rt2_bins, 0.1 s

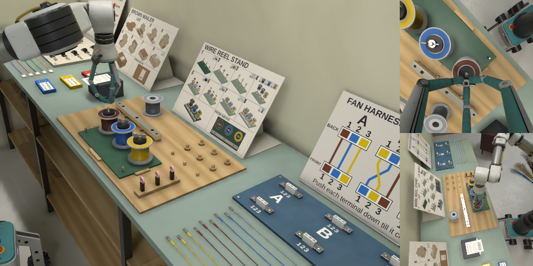R 539 -51 137, 0 0 -100, -45 89 0, 12, tips 0 -12 199, 10 6 199, -11 7 200. Base. Camera 295 -1312 747, 37 78 -50, 91 -40 5

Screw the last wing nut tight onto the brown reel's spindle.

0 127 127 125 128 128 128 255 128 128 128 128 128 128 128 128 128 128 128 128
